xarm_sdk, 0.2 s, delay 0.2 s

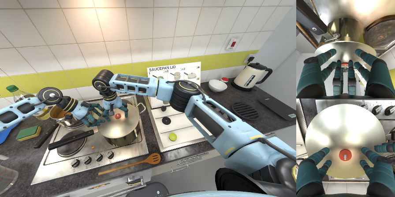R 484 59 174, -1 -1 -100, 1 100 -1, 75, tips 19 -46 131, 19 45 132, -19 45 131, -19 -45 132. L 488 145 173, -2 -57 -82, 100 -4 0, 44, tips 19 30 131, 19 -30 131, -19 -30 131, -19 30 131. Base. Camera 133 -19 616, 68 -19 -71, -26 -97 0
right.set_servo_cartesian([483.6, 58.8, 173.9, -179.7, -0.3, 179.5])
right.set_gripper_position(569)
right.move_thumb(18.7, -45.9, 131.3)
right.move_index(18.6, 45.1, 131.7)
right.move_middle(-18.6, 45.0, 131.5)
right.move_ring(-18.6, -44.9, 131.7)
left.set_servo_cartesian([487.9, 145.1, 173.5, -180.0, 34.8, 87.7])
left.set_gripper_position(331)
left.move_thumb(18.7, 30.1, 131.0)
left.move_index(18.6, -29.7, 131.2)
left.move_middle(-18.6, -30.2, 131.0)
left.move_ring(-18.6, 29.8, 131.0)
base.move(0.0, 0.0, 0.0)

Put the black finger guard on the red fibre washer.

right.set_servo_cartesian([483.5, 57.9, 190.3, -179.7, -0.3, 179.5])
right.set_gripper_position(588)
right.move_thumb(18.9, -46.9, 130.8)
right.move_index(18.6, 47.5, 131.4)
right.move_middle(-18.6, 46.9, 131.1)
right.move_ring(-18.6, -46.8, 131.4)
left.set_servo_cartesian([488.1, 145.2, 173.3, -180.0, 34.8, 87.7])
left.set_gripper_position(333)
left.move_thumb(18.7, 29.6, 131.3)
left.move_index(18.6, -30.0, 131.2)
left.move_ring(-18.6, 29.4, 131.3)
base.move(0.1, -0.2, 0.0)
